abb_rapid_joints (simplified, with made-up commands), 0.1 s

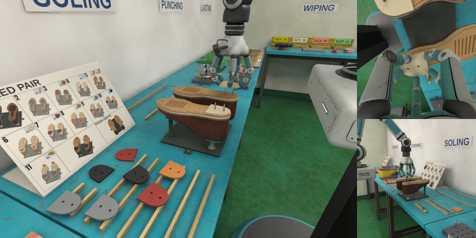R joints 17 4 135 0 41 55, 400 -105 1001, -1 0 -100, 31 -95 0, 52, tips 0 -31 146, 36 -11 146, 23 29 146, -20 27 146, -39 -13 146. Torso joints 719. Base. Camera 293 574 1209, 36 -80 -48, -92 -40 -1
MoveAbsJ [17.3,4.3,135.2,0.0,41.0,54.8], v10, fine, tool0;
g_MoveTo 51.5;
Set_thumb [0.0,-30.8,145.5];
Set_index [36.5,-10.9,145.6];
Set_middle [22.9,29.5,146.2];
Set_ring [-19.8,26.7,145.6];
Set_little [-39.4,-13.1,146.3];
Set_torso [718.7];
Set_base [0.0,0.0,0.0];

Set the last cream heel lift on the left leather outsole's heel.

MoveAbsJ [17.5,4.8,134.9,0.0,40.8,54.6], v20, fine, tool0;
g_MoveTo 36.7;
Set_thumb [0.0,-29.1,144.9];
Set_index [33.8,-11.4,145.3];
Set_middle [19.4,27.0,145.2];
Set_ring [-18.4,24.7,145.1];
Set_little [-35.8,-11.6,144.6];
Set_base [0.1,-0.2,0.0];
